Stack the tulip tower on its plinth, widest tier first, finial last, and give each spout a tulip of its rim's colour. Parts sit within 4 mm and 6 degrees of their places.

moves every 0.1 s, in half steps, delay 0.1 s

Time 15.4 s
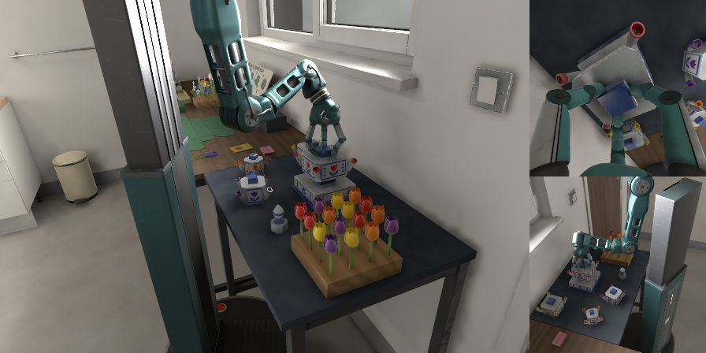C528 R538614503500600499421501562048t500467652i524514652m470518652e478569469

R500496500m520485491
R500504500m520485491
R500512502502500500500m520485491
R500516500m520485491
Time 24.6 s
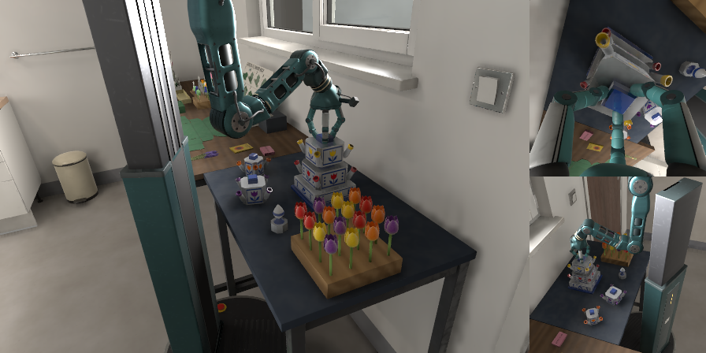C528 R539604504500600500407500463039t500476651i526515652m475514652e472570462

R500510498500500498500
hold
R498500500
hold
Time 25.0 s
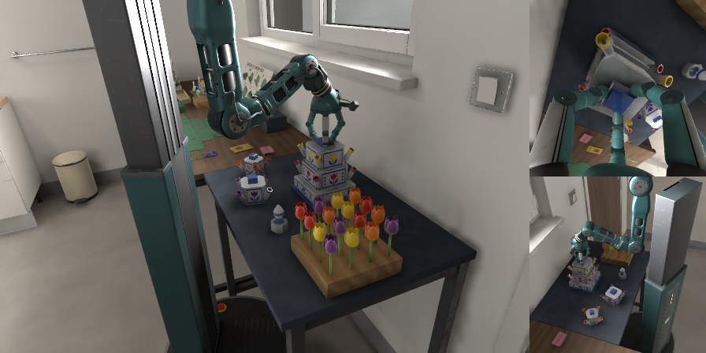C528 R539606504501600500407501463039t500476651i526515652m475514651e472570461

hold
R500498500
hold
hold
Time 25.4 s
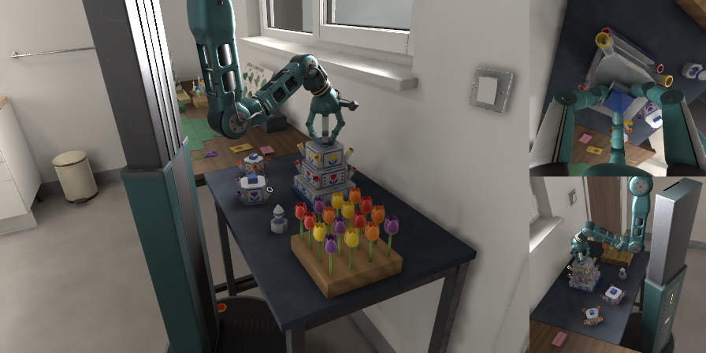C528 R539606504501600500407501463039t500476651i526515652m475514651e472570461

hold
hold
hold
hold
